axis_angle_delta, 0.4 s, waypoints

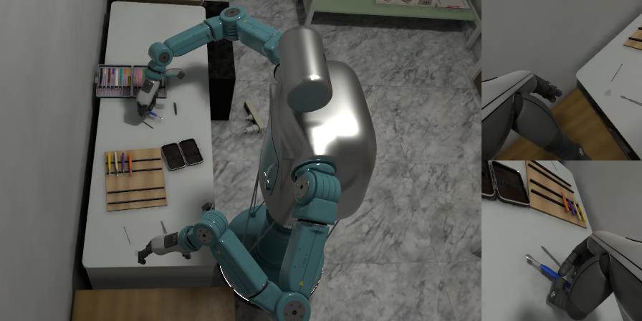R 526 -293 194, 0 0 -100, 56 83 0, 0, tips 17 36 106, 19 55 108, 7 44 67. L 465 322 334, 0 0 -100, -100 0 0, 96, tips 15 12 123, 21 -106 124, 4 -106 125. Base. Camera 471 874 1598, -15 -56 -82, -99 9 13

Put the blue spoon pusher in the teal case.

right position: 0.0 0.0 0.8; gripper: 0.1; thumb: 0.0 0.4 -0.2; index: 0.1 -0.4 -0.2; middle: 0.0 0.0 -0.1
left position: 0.0 0.0 0.0; rotation: 0.02 1.00 0.02 0.2
base: 0.0 0.0 0.0
